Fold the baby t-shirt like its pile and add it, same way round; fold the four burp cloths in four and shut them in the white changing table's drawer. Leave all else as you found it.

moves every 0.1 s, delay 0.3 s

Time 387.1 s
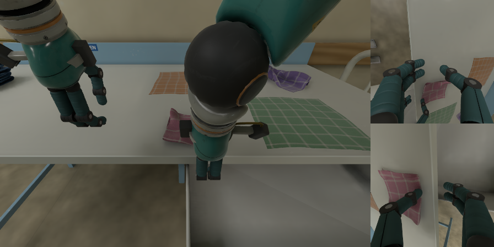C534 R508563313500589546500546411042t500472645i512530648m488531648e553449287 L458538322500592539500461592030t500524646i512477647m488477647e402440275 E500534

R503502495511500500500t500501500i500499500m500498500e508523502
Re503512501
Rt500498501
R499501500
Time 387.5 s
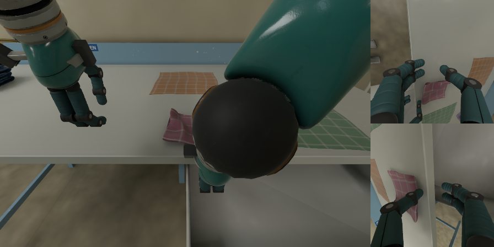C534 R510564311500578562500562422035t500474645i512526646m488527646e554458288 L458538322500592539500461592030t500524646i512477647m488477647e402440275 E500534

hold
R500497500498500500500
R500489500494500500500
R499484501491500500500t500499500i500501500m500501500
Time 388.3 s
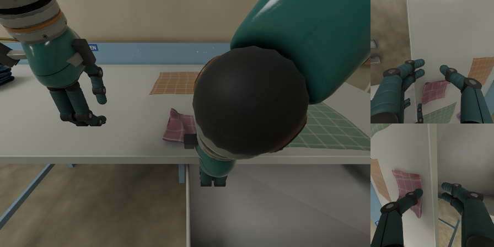C534 R510559311500582557500557418037t500472646i512526647m488526647e557455288 L458538322500592539500461592030t500524646i512477647m488477647e402440275 E500534

R497497505489501500500
R497497505490501500500
R496496507490500500500
R496497508490500500500
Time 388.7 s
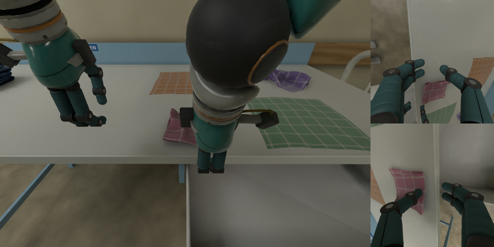C534 R508555312500590544500544410038t500472646i512527647m488527647e559448287 L458538322500592539500461592030t500524646i512477647m488477647e402440275 E500534

R495497509490500500500e499499500
R495498509490500500500e499502500
R495498509490500500500
R496498508490500500500
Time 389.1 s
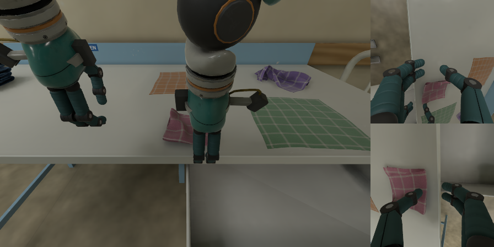C534 R507554315501595530500530405038t500472646i512527647m488527647e559446287 L458538322500592539500461592030t500524646i512477647m488477647e402440275 E500534

R495499507490500500500
R496499507490500500500t500499500i500501500m500501500
R497499506490500500500
R497499505490500501500
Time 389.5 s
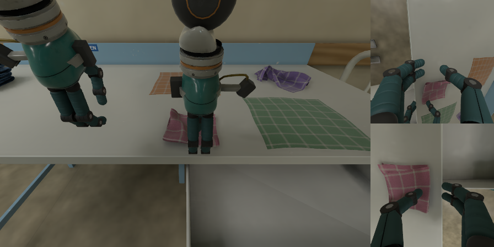C534 R504553319501599516500516401038t500472646i512527647m488527647e559448287 L458538322500592539500461592030t500524646i512477647m488477647e402440275 E500534

R497499505490500501500
R498501504492500500500
R498504502
R498508500
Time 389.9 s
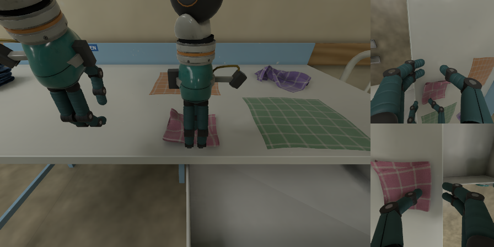C534 R503552321500600500500500400040t500471646i512528647m488528647e559455288 L458538322500592539500461592030t500524646i512477647m488477647e402440275 E500534

R500512500500500500500
R500513501
R499513501
R499510500
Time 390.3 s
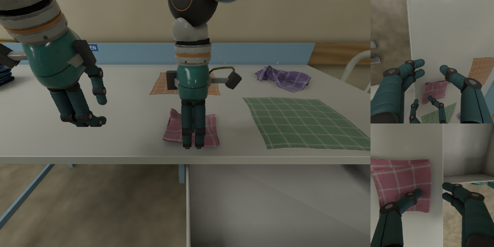C534 R502555321500600495500495400040t500471646i512528647m488528647e557459289 L458538322500592539500461592030t500524646i512477647m488477647e402440275 E500534

R500505500
hold
hold
hold
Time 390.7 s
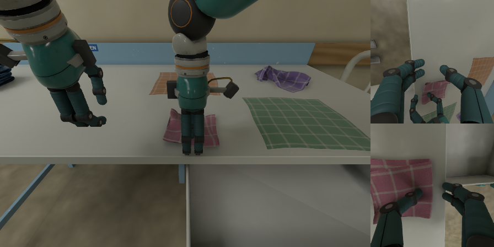C534 R502559322500600495499495400039t500472645i512528647m488528647e556463289 L458538322500592539500461592030t500524646i512477647m488477647e402440275 E500534

R503504496504500500500t500498501
R505506493509500500500
R507506491511500499500t500498501
R509507491511500499500
R511508491511500499500i500503501m500504501
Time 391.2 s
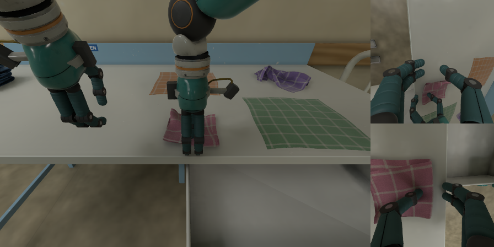C534 R502559322500600499499499400039t500472645i512528647m488528647e557461289 L458538322500592539500461592030t500524646i512477647m488477647e402441275 E500534

R512510490511500499500t500501500i500505502m500506502
R511511490512500499500i500508503m500508503
R511512491512500498500m500510504e490491499
R512513491512500498500t500501499i500513504m500513504e490497500
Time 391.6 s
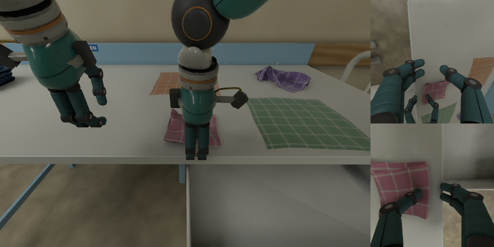C534 R504559319499599515499515401036t500470646i512523645m488522644e558454288 L458538322500592539500461592030t500524646i512477647m488477647e403441275 E500534

R512514491513500498500i500516505m500516505e494504501
R510512493513500499500i500508502m500522508e496510501
R510512493513500499500t500501500i500498499m500527509e496514502
R509512493514500498500i500495499m500525508
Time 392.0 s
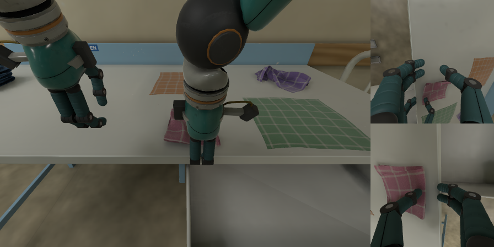C534 R506560316500595532499532405031t500471646i512523646m488514641e555448288 L458539321500592539500461592030t500524646i512477647m488477647e403441276 E500534

R503504494514499499500t500500501i500495499m500499499
R502503494513500500500t500503499m500489497e501521501
R502503494512500500500t500503500m500493498e505525501
R501502497508500500500t500504499i500497499m500497499e504517501
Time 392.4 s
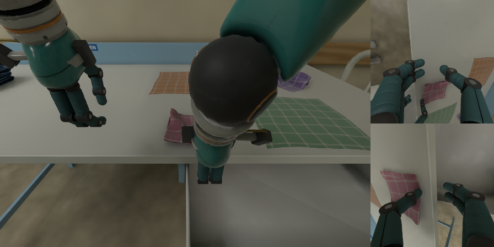C534 R509563313500586551500551414045t500470645i512529647m488536649e553452288 L458538321500592539500461592030t500524646i512477647m488477647e402440275 E500534

R500501499t500507499i500494499m500496499
Rt500499500i500501500m500498500
hold
Ri500503501
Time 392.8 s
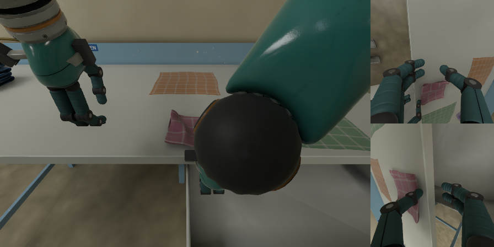C534 R510564311500577564500564423036t500473645i512526646m488528647e555461289 L458538322500592539500461592030t500524646i512477647m488477647e402440275 E500534

hold
R501501500
hold
R501501499
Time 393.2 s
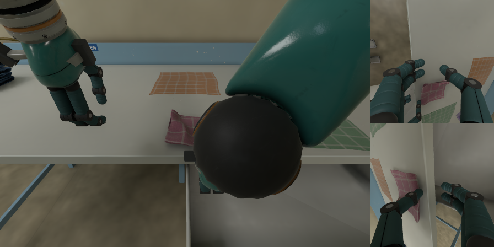C534 R510564311500577564500564423036t500473645i512526647m488526647e555461289 L458538322500592539500461592030t500524646i512477647m488477647e402440275 E500534

hold
R500501500
hold
R499497500t500498500i500503500m500503500
R499490500
R499486500t500495500i500505500m500505500
R498487500
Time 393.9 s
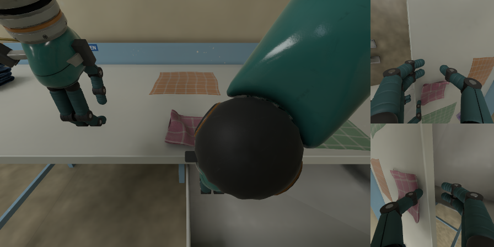C534 R510564311500577564500564423036t500473645i512526647m488526647e555461289 L458538322500592539500461592030t500524646i512477647m488477647e402440275 E500534

R498492502500499500500t500495500i500505500m500505500
R499497505500497500500
R499500507499495500500t500495500i500505500m500506500e501495499
R498502509499494500500m500504500
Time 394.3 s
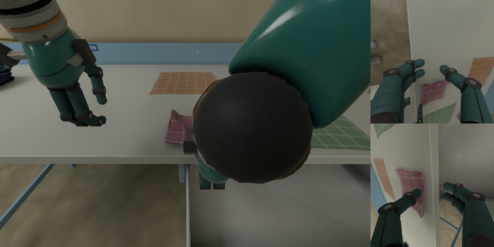C534 R510559311500577564500564423045t500468645i512531647m488530647e556457289 L458538322500592539500461592030t500524646i512477647m488477647e402440275 E500534

R498502510499494500500t500494500i500505500m500506500
R499504508499495500500t500496500m500504500
R499504508499496500500
R499506506
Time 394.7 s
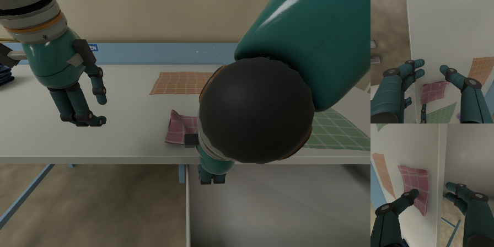C534 R509559314496577564505564423055t500463645i512535647m488536647e557455288 L458538322500592539500461592030t500524646i512477647m488477647e402440275 E500534

R499509504t500499500i500501500
R499511502
R499512502i500501500
R499512503e495509501
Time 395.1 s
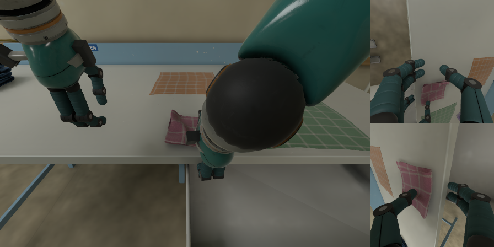C534 R508561317493578562509563423062t500460645i512539647m488539647e558456288 L458538322500592539500461592030t500524646i512477647m488477647e402440275 E500534

R499509502
hold
hold
hold
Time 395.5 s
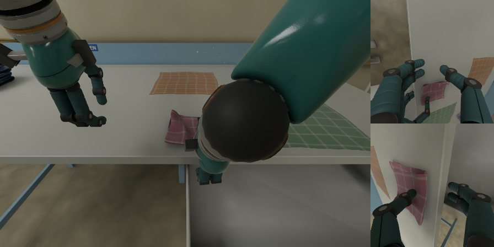C534 R508566318493578562509563423063t500459645i512539647m488539647e557460289 L458538322500592539500461592030t500524646i512477647m488477647e402440275 E500534

hold
R501502500t500502501
Rt500501501
R502502499500501500500t500505500i500497500m500497500
R502502497500502500500t500503500m500498500
R502501495501502500500i500498500
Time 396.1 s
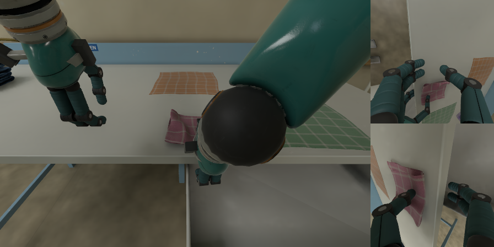C534 R508566319492577563509563423065t500457646i512540647m488539647e557461289 L458538322500592539500461592030t500524646i512477647m488477647e402440275 E500534

R502501494t500507499i500496499m500496499
R502500493501502500500t500502500i500498500m500498500
R502500492t500506499i500496499m500496499
R501500491501502500500t500502500i500499500m500499500
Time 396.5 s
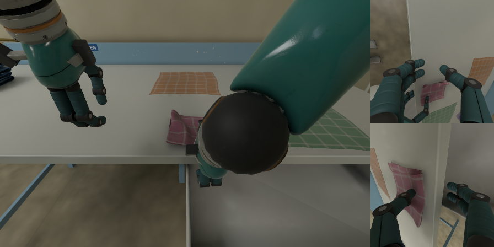C534 R508566317494576564507565424063t500457646i512537647m488537647e557462289 L458538322500592539500461592030t500524646i512477647m488477647e402440275 E500534

R502499491501502500500t500506500i500496500m500496500
R502499491501502500500i500498500m500498500
R502499491501502500500t500505500i500497500m500497500e496501499
R501500492501502500500t500505500
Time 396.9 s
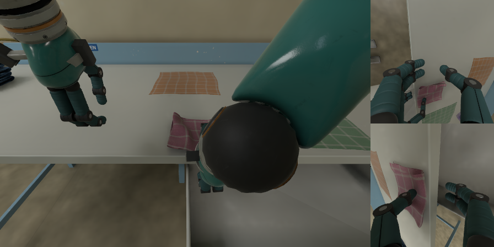C534 R509566314496575566505566425057t500460645i512534646m488534646e556463289 L458538322500592539500461592030t500524646i512477647m488477647e402440275 E500534

R501500494501501500500t500505500
R501501496t500503500i500498500m500498500
Rt500503500i500500501m500500501
Rt500504499i500498500m500498500
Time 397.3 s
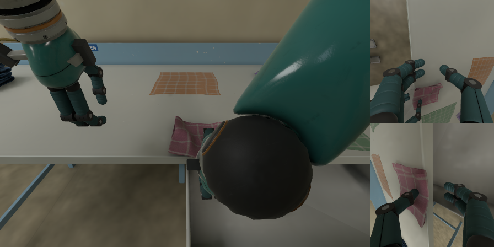C534 R510566311497574567503567426050t500464646i512531646m488531646e555464289 L458538322500592539500461592030t500524646i512477647m488477647e402440275 E500534

Rt500503500i500501500m500501500
Rt500504499i500497499m500498499
R500500500499501500500t500502500i500498500m500499500
R500499500t500506499i500496500m500496500
R500498500499502500500t500501500i500501500m500500501
R499497500t500505500i500498500m500498500
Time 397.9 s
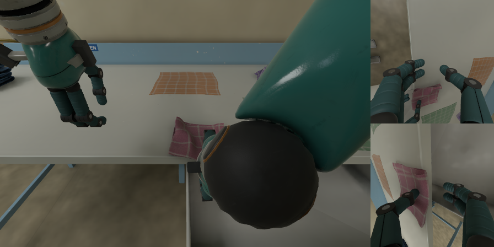C534 R510566310497574567503567426047t500465645i512529646m488530646e555464289 L458538322500592539500461592030t500524646i512477647m488477647e402440275 E500534

R499497501499501500500t500503500i500497500m500497500
R500497502t500508500i500495500m500495500
R500497503t500505500i500496500m500495500
R500497503t500508500i500496500m500495500
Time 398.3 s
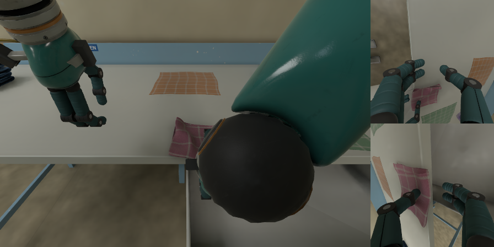C534 R510565310499575566501566425042t500468645i512527646m488528647e555464289 L458538322500592539500461592030t500524646i512477647m488477647e402440275 E500534

R500497503t500505500i500496500m500495500
R500497502t500505500i500496500m500495500
R500497501t500505500i500496500m500495500
R500497501t500505500i500496500m500495500
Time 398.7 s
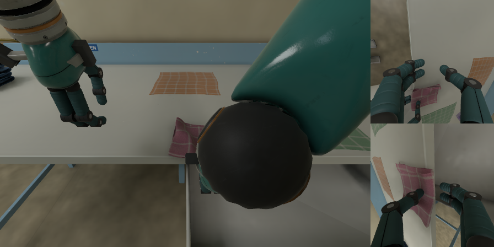C534 R510564311499575566501566425029t500476645i512522646m488522646e556462289 L458538322500592539500461592030t500524646i512477647m488477647e402440275 E500534

R500497500t500505500i500496500m500495500
R500497500t500505500i500496500m500495500
R500496501t500505500i500496500m500495500
R500493502499500500500t500505500i500496500m500495500e499490500
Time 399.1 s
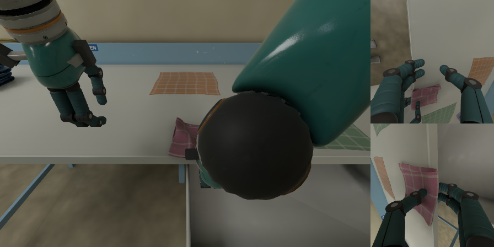C534 R510562311499575566501566425018t500482645i512518646m488516647e556461289 L458538322500592539500461592030t500524646i512477647m488477647e402440275 E500534

R500487502495500500500t500505500i500496500m500495500
R500481501490501499500t500505500i500496500m500495500
R500476501488501500500t500505500i500495500m500495500
R500475501488501500500t500505500i500495500m500495500e509467493
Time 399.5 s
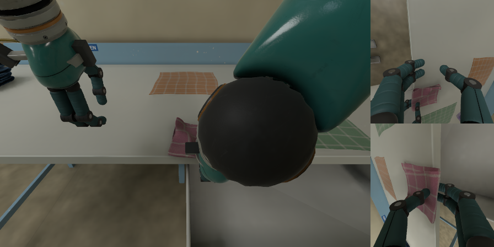C534 R510559312499576565501565424007t500488645i512513646m488511647e556458289 L458538322500592539500461592030t500524646i512477647m488477647e402440275 E500534

R500476501488501500500t500506500i500495500m500494500e507468492
R499475501488501500500t500502499i500494500m500493499e507470492
R501475500488497499500i500493499m500492498e510473492
R502474498488492499500i500492499m500495498e513473490
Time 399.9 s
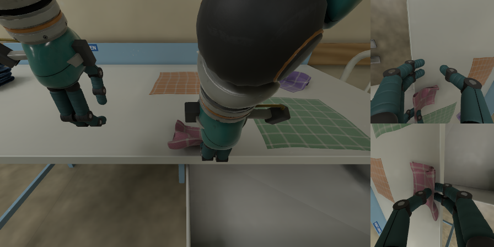C534 R510549312500586551501551414001t500491647i512510647m488508648e560446287 L458538322500592539500461592030t500524646i512477647m488477647e402441275 E500534

R502474496488489499500t500507498i500496498m500495498
R503475494488489499500t500511496i500494497m500492497
R503482492488489499500t500515493i500491495m500489494
R503487492489489498500t500516493i500489495m500487494
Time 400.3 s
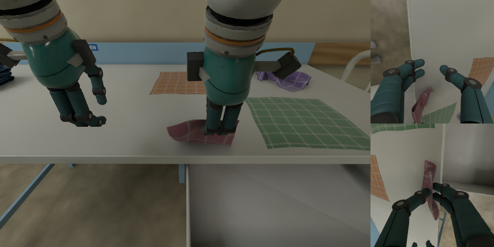C534 R510538311498593535508535407001t500488647i512506648m488506648e565433283 L458538322500592539500461592030t500524646i512477647m488477647e402440275 E500534

R503494492493486497500
R503498491496483497500
R504501489498482497500
R504501488499482496500e502497498
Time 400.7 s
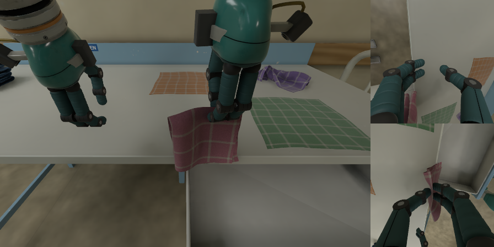C534 R511531308495598520525520405000t500490647i512507648m488507648e571428280 L458538322500592539500461592030t500524646i512477647m488477647e402440275 E500534

R504502488499483496500e501497498
R504502487498483497500e502498499
R504503487498482497500
R504503487498482496500
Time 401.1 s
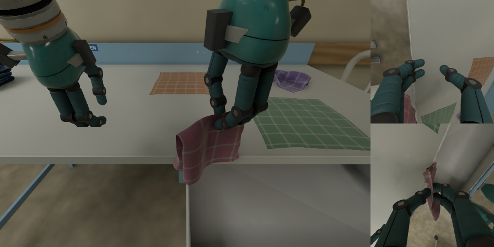C534 R513531303496599517550516415000t500490647i512507648m488507648e574428279 L458538322500592539500461592030t500524646i512477647m488477647e402441275 E500534

R504501489499483496500
R504503488498483497500
R503504490498482497500
R502504492498482496500
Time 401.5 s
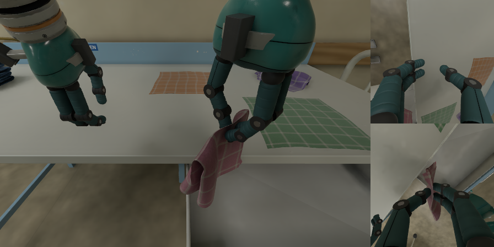C534 R515532297497599513572511431000t500490647i512507648m488507648e575427279 L458538322500592539500461592030t500524646i512477647m488477647e402440275 E500534

R501504493499482496500
R501504495499483497500
R500507497499484498500
R500511499499484498500e495505503
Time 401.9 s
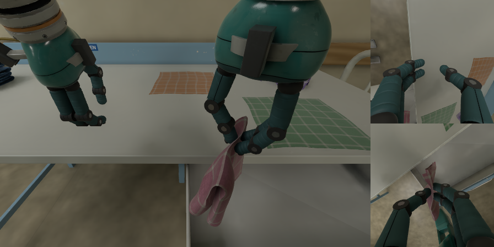C534 R516533293499599511588506453000t500490647i512507648m488507648e575428279 L458538322500592539500461592030t500524646i512477647m488477647e402440275 E500534

R500515500499484498500
R500517500500484498500
R501518499500484498500
R500515499500485499500
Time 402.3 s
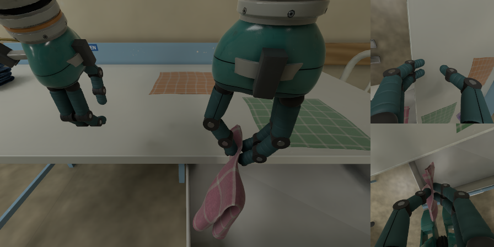C534 R516537292500600510597502476000t500490647i512507648m488507648e574430280 L458538322500592539500461592030t500524646i512477647m488477647e402440275 E500534

R500508500500490500500
hold
R500500500
hold
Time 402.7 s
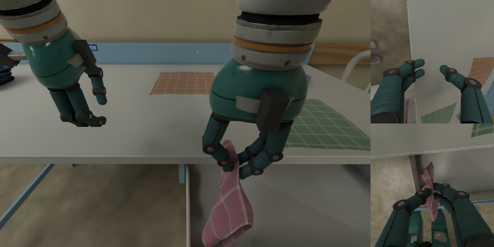C534 R516544292500600510600500499000t500490647i512507648m488507649e572435283 L458538322500592539500461592030t500524646i512477647m488477647e402440275 E500534

hold
hold
hold
hold
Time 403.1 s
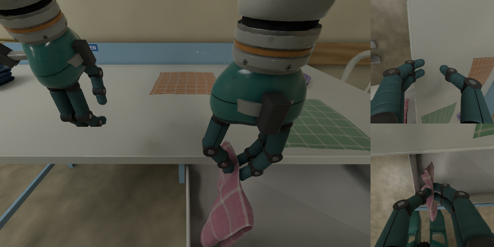C534 R516545292500600510600500500000t500490647i512507648m488507649e572436283 L458538322500592539500461592030t500524646i512477647m488477647e402440275 E500534

hold
hold
hold
hold
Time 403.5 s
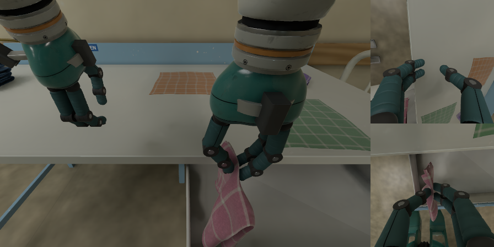C534 R516544292500600510600500500000t500490647i512507648m488507649e572436283 L458538322500592539500461592030t500524646i512477647m488477647e402440275 E500534

hold
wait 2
R500506502501500505500
R499512503502500511500
R500515503501500514500
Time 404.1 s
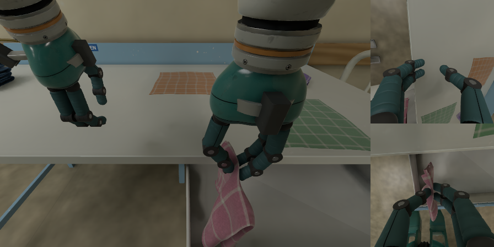C534 R516544292500600510600500500000t500490647i512507648m488507649e572436283 L458538322500592539500461592030t500524646i512477647m488477647e402440275 E500534

R500515504501501514500
R499516504502501514500
R499517503502500514500e525523497
R499517502502500514500e526526495
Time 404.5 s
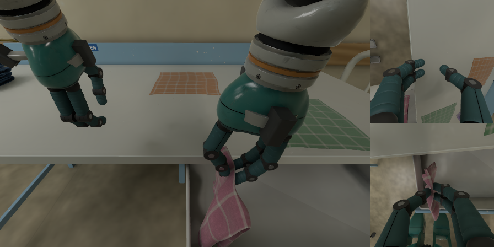C534 R516548293487598512599513500000t500490647i512507648m488507649e579440283 L458538322500592539500461592030t500524646i512477647m488477647e402440275 E500534

R501517502502500513500e527529493
R504517501501500511500e524527493
R508518500500500508500e519523493
R511519500500500506500e518520492
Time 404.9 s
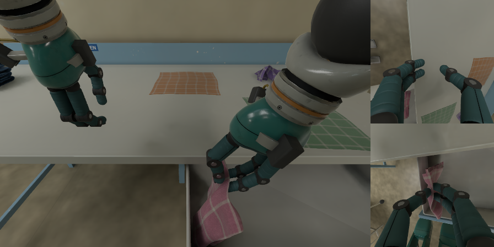C534 R515555294467593514594534500000t500490647i512507648m488507649e590450281 L458538322500592539500461592030t500524646i512477647m488477647e402440275 E500534

R514518500501500505500e517518491
R515520499e514517493
R515521499
R515520500
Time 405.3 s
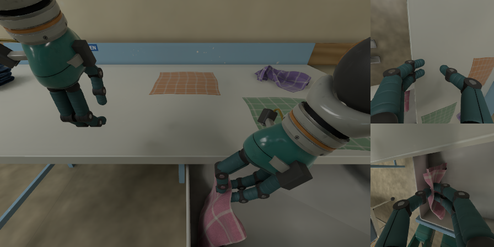C534 R518563295455588515589546500000t500490647i512507648m488507649e599461278 L458538322500592539500461592030t500524646i512477647m488477647e402440275 E500534

R515518500
R514517500
R512516500
R511514500
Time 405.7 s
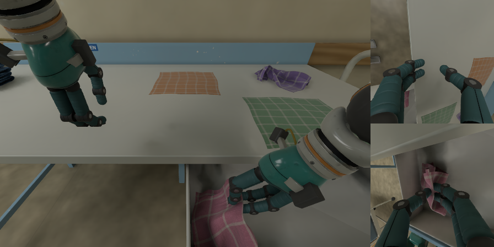C534 R524572295453587515588548500000t500490647i512507648m488507649e604468275 L458538322500592539500461592030t500524646i512477647m488477647e402440275 E500534

R510513499
R509512499
R508510500
R505506500
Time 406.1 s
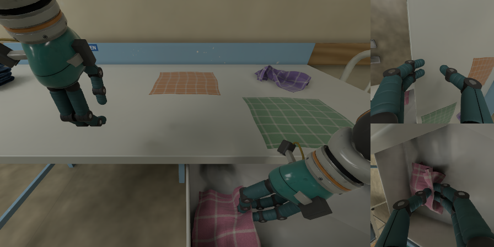C534 R530579295453587515588548500000t500490647i512507648m488507649e606472274 L458538322500592539500461592030t500524646i512477647m488477647e402440275 E500534

hold
hold
hold
hold
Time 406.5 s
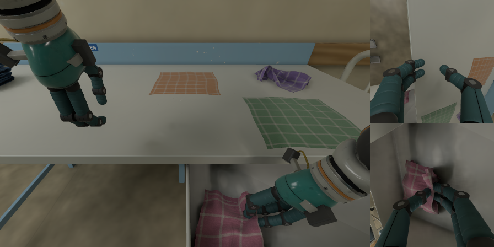C534 R533583295453587515588548500000t500490647i512507648m488507649e607475272 L458538322500592539500461592030t500524646i512477647m488477647e402440275 E500534

hold
R499500501
R499499501
hold
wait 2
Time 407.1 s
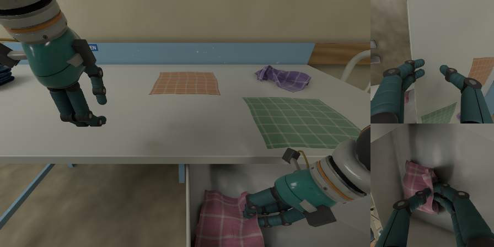C534 R533583295453587516588548500000t500490647i512507648m488507649e607475272 L458538322500592539500461592030t500524646i512477647m488477647e402440275 E500534

R502496499499500502500
R504492499499500503500
R506492499500500503500
R507494499500500503500
R507498499500500503500
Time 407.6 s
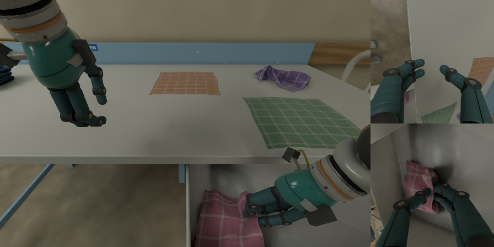C534 R533582295452586515587549500000t500490647i512507648m488507649e607474272 L458538322500592539500461592030t500524646i512477647m488477647e402440275 E500534

R507501500500500503500
R507504499
R507504499500500502500
R507505499500500502500
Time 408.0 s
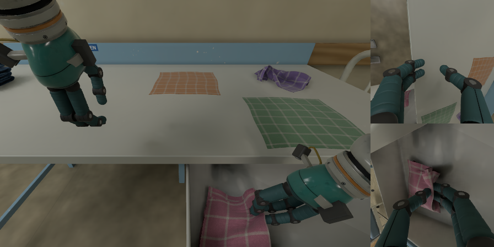C534 R536579294448584515585552500000t500490647i512507648m488507649e610471271 L458538322500592539500461592030t500524646i512477647m488477647e402440275 E500534

R506504500500500502500
R504502500
R502501500
hold
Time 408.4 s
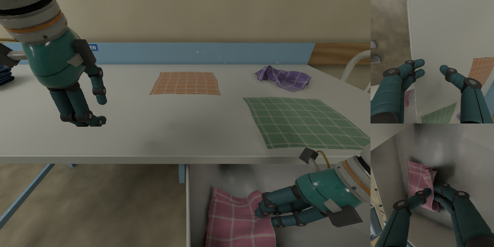C534 R539581294445582515583555500000t500490647i512507648m488507649e612472269 L458538322500592539500461592030t500524646i512477647m488477647e402440275 E500534

hold
R498499500
R497498500t500511495i500492496m500490495
Rt500501497i500502498m500501497
